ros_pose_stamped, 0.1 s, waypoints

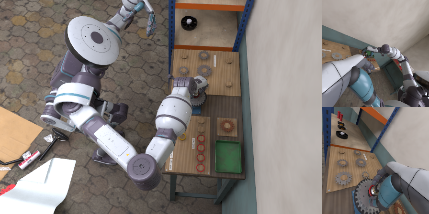R 639 31 941, 0 1 -100, 66 75 0, 35, tips 22 29 153, 34 84 154, 9 84 155. L 296 269 1151, -40 -86 -32, -92 35 20, 119, tips 21 14 152, 30 -130 154, 6 -130 154. Base. Camera 604 -827 2341, -9 47 -88, 99 14 -2
right_pose: {position: {x: 0.6389, y: 0.0307, z: 0.9407}, orientation: {x: -0.351, y: -0.936, z: -0.003, w: 0.001}}
right_gripper: {position: 0.0348}
right_thumb: {thumb_x: 0.0218, thumb_y: 0.0290, thumb_z: 0.1530}
right_index: {index_x: 0.0344, index_y: 0.0842, index_z: 0.1544}
right_middle: {middle_x: 0.0091, middle_y: 0.0842, middle_z: 0.1547}
left_pose: {position: {x: 0.2959, y: 0.2691, z: 1.1507}, orientation: {x: 0.505, y: -0.635, z: 0.262, w: 0.523}}
left_gripper: {position: 0.1190}
left_thumb: {thumb_x: 0.0214, thumb_y: 0.0136, thumb_z: 0.1519}
left_index: {index_x: 0.0299, index_y: -0.1297, index_z: 0.1536}
left_middle: {middle_x: 0.0058, middle_y: -0.1302, middle_z: 0.1545}
base: {forward: 0.0000, left: 0.0000, turn_left: 0.000}

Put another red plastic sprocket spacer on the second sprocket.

right_pose: {position: {x: 0.6389, y: 0.0307, z: 0.9297}, orientation: {x: -0.351, y: -0.936, z: -0.003, w: 0.001}}
right_gripper: {position: 0.0199}
right_thumb: {thumb_x: 0.0221, thumb_y: 0.0346, thumb_z: 0.1520}
right_index: {index_x: 0.0339, index_y: 0.0812, index_z: 0.1538}
right_middle: {middle_x: 0.0090, middle_y: 0.0813, middle_z: 0.1539}
left_pose: {position: {x: 0.2964, y: 0.2692, z: 1.1511}, orientation: {x: 0.505, y: -0.635, z: 0.263, w: 0.523}}
left_thumb: {thumb_x: 0.0213, thumb_y: 0.0135, thumb_z: 0.1519}
left_index: {index_x: 0.0300, index_y: -0.1296, index_z: 0.1536}
left_middle: {middle_x: 0.0058, middle_y: -0.1301, middle_z: 0.1545}
base: {forward: 0.0000, left: 0.0001, turn_left: 0.000}
